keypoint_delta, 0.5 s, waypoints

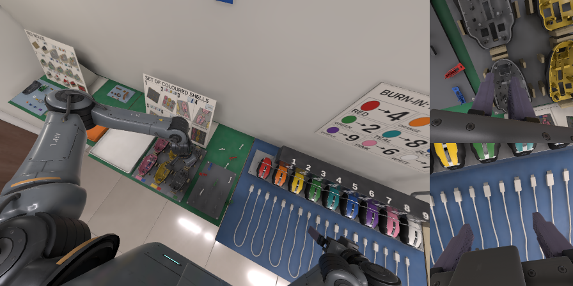R 423 647 -107, 14 94 31, 91 0 -42, 94. L -132 725 222, 0 100 0, -61 0 79, 24. Base. Head 25 66. Camera 794, 0 91 41, 100 0 0

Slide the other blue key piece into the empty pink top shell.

R500500500501500500501501500 L612513496489500483514499515 B500500500 E499500
